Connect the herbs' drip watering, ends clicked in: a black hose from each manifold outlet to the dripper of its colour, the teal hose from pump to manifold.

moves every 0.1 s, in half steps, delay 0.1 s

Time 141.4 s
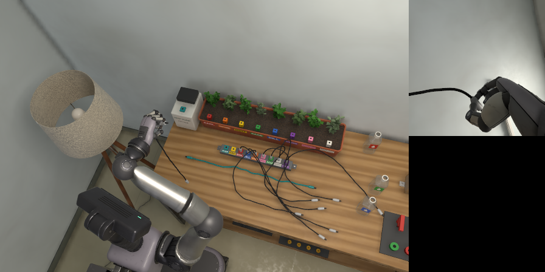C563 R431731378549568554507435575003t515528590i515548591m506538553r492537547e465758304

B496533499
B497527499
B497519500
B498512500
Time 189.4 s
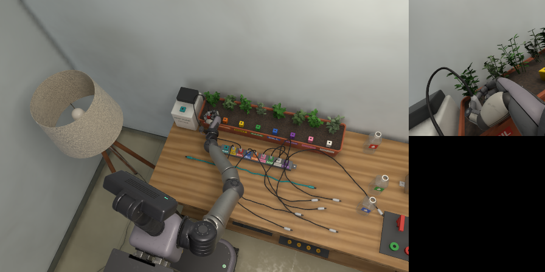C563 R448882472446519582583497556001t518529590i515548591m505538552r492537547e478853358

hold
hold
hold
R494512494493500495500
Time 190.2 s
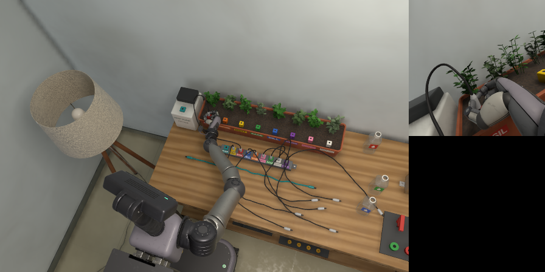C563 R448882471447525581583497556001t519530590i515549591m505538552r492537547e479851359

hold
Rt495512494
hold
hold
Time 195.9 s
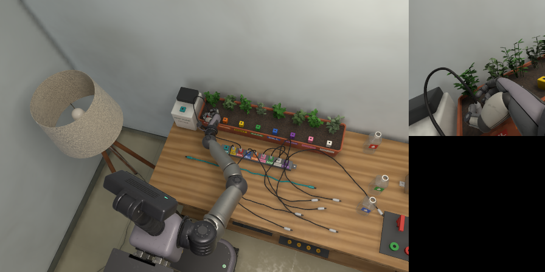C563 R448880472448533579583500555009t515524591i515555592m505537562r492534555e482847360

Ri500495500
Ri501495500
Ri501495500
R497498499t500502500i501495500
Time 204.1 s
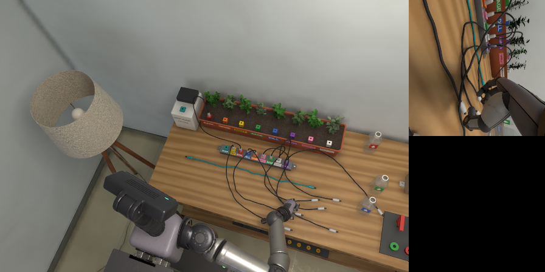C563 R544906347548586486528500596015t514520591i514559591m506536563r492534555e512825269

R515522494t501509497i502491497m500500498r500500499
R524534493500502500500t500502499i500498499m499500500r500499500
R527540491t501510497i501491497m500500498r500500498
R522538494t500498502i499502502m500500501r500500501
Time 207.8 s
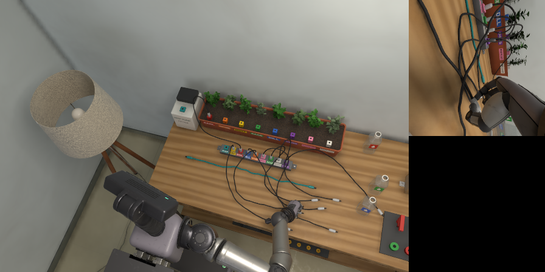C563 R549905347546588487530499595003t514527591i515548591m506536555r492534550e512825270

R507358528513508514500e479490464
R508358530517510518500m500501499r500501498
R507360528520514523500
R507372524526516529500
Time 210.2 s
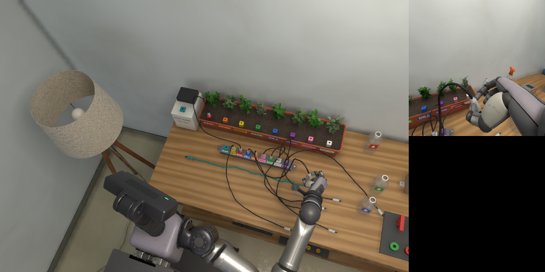C563 R554827363472564572590493542003t514527591i516548591m506537553r492536547e507828262

R500466507523514524500
R500478504514510515500
R499488503507506508500t504517491
R499494503504502502500
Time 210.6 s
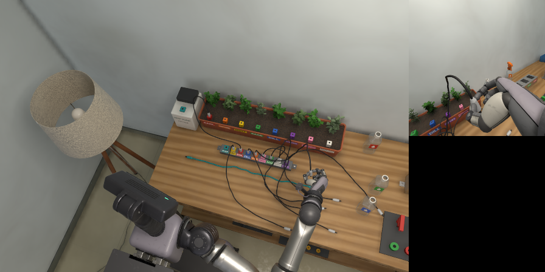C563 R554821364471551581594500534003t514527591i516548591m506537553r492536547e507829262

hold
hold
hold
hold
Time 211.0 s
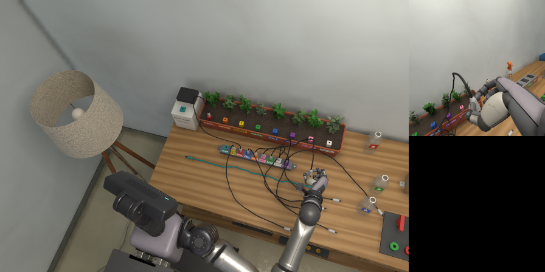C563 R554821364471550582594500534003t516527591i516548591m506537553r492536547e507829262

hold
R497500502
hold
hold
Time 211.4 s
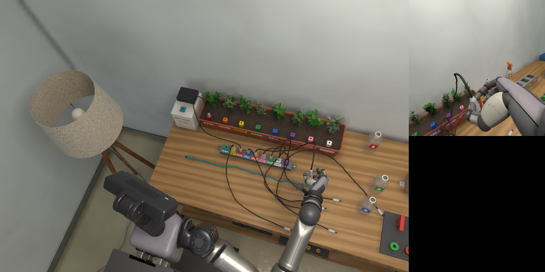C563 R554821364471550582594500534003t516527591i516548591m506537553r492536547e507829262

R498500504
hold
hold
hold
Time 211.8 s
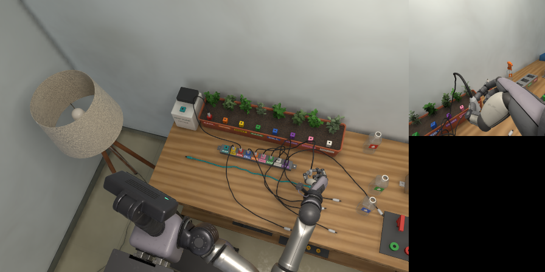C563 R554821364471550582594500534003t516527591i516548591m506537553r492536547e507829262

R476506526500498500500
R454514552500496500500
R429522581500494500500t501516490
R418524597501494502500
R410528604501492502500
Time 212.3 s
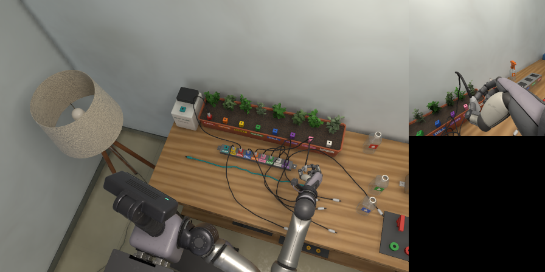C563 R549823371469550581593500536003t516527591i516548591m506537553r492536547e508828264

R407528606503492501500
R407528606503492501500
R407530606503492501500
R407530606503492501500
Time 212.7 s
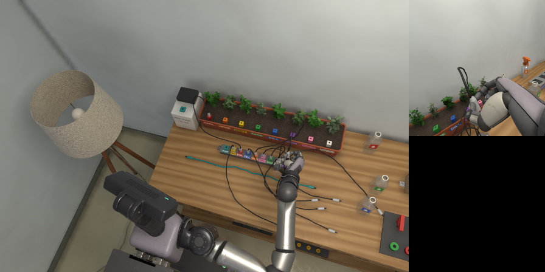C563 R534827388465549580592500539003t516527591i516548591m506537553r492536547e513824272

R407530606503492501500
R407528606503492501500
R407530606503492501500
R408534605501492502500
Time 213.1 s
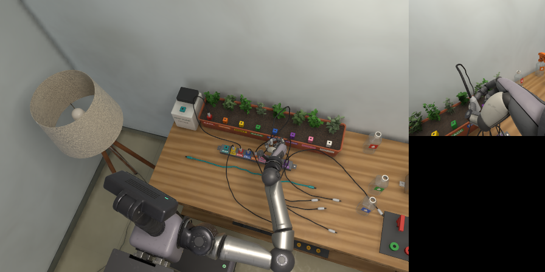C563 R519833406461548579590500544003t516527591i516548591m506537553r492536547e519819286

R407540603502492503500e508482620
R411546601504492502500
R411554598504492502500
R414562594503492501500
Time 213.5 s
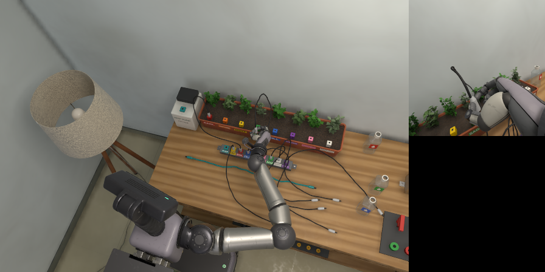C563 R504839423457546577588500548003t516527591i516548591m506537553r492536547e521814306

R416570591503492501500
R421578586503492501500t500516490
R425584581503492501500
R431586573
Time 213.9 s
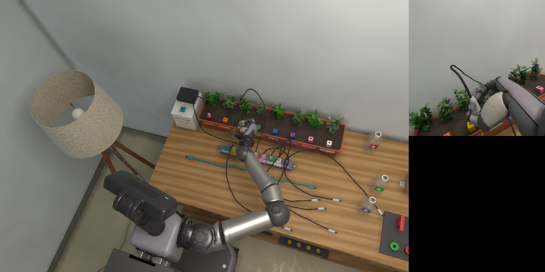C563 R491850439453545576585500552003t516527591i516548591m506537553r492536547e518817325

R441586565501496502500
R451582552501496502500e458560564
R462578538
R471572529
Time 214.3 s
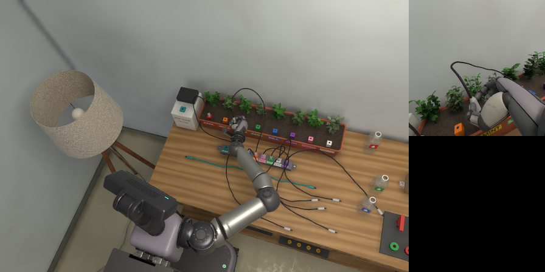C563 R481865451450544575583501555003t515527591i516548591m506537553r492536547e511825339

R478564522
R485542514
R490522506
hold
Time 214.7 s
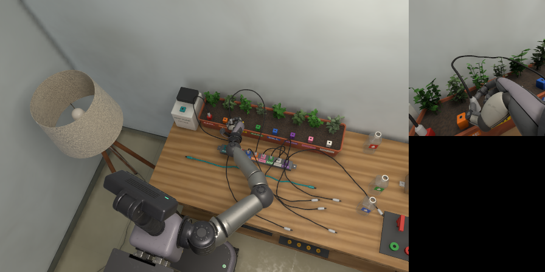C563 R477876455450544574583501556003t515527591i516548591m506537553r492536547e506833344

R497502499
hold
hold
hold
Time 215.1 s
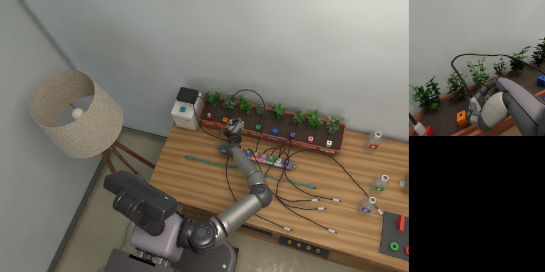C563 R477877455450544574583501556003t515527591i516548591m506537553r492536547e506834345

hold
hold
R498496497
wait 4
R486500513511500503500
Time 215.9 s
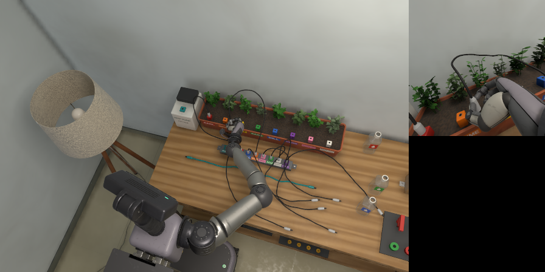C563 R477877455450544574583501556003t515527591i516548591m506537553r492536547e506834345

R477504528521500508500
R464508542531500514500
R462510546537500515500
R466514541533500513500
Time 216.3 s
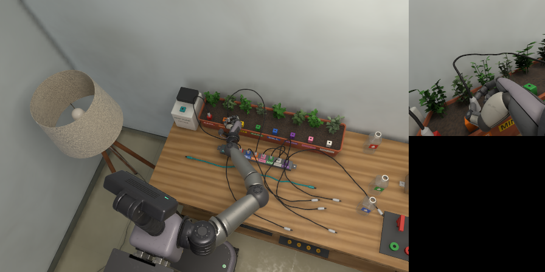C563 R473877460448532579583498556003t515527591i516548591m506537553r492536547e502840346

R475518529525500511500
R484514516
R490508506507500505500
hold
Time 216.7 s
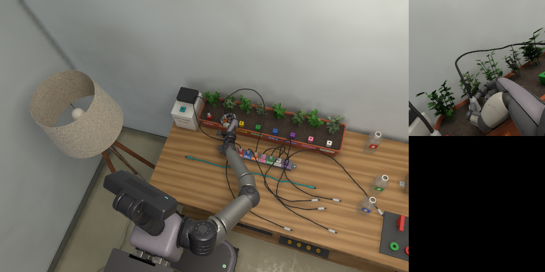C563 R469880465446518582583496555003t515527591i516548591m506537553r492536547e494850349

hold
hold
hold
R499500498502500496500
R499504498506500494500
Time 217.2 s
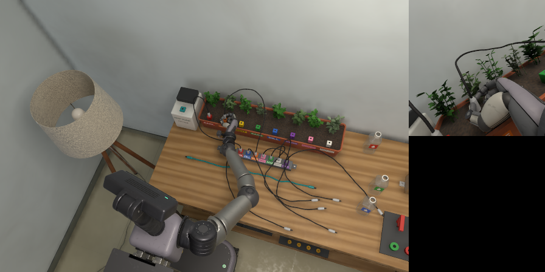C563 R469880465446517582583496555003t515527591i516548591m506537553r492536547e493851349

R499508498t499516490
R497510499
R497510499e492514498
R499512498
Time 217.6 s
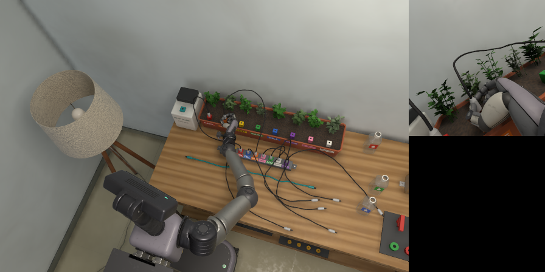C563 R469881465446516583583492555003t514528591i516548592m506537553r492536547e492852349

R499514498
R499516498
hold
R499514498
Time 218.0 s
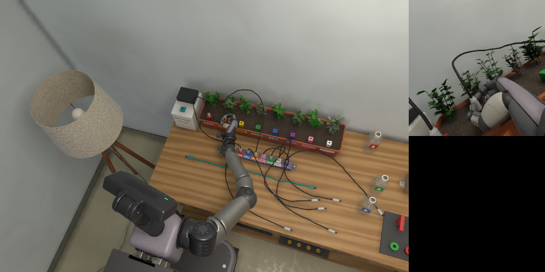C563 R469881465447516583583492555002t514528590i516548592m506537553r492536547e491854349

hold
hold
hold
R500506500
R500498500t500515492i503484490
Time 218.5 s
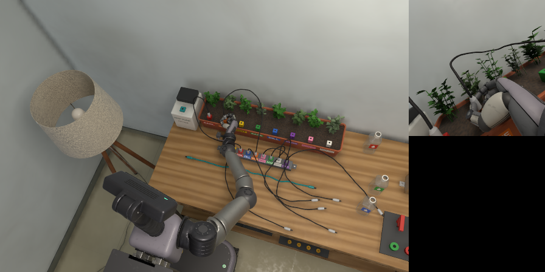C563 R469881465447516583583492555002t515528590i516548592m506537553r492536547e491854349

R500492500
R499486498
R499486498
hold
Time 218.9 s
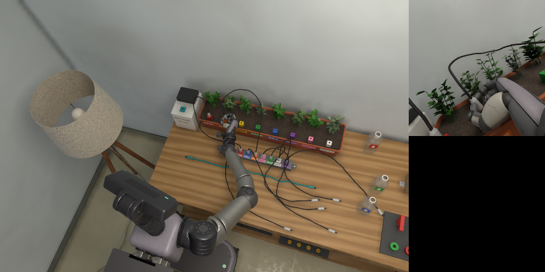C563 R469881465447516583583493555001t512529590i515548592m506537553r492536547e492853349

hold
R497496499
Ri503485488
hold
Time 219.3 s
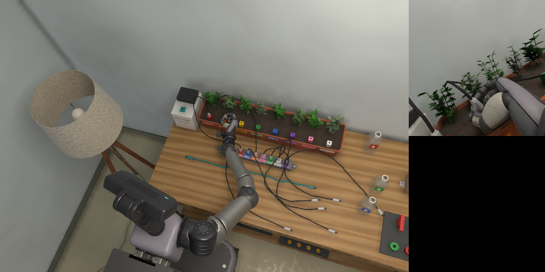C563 R469880465446516583583492555001t511529590i516548592m506537553r492536547e492853349

hold
hold
R494500497506500506500t505514493
R491504496510500513500
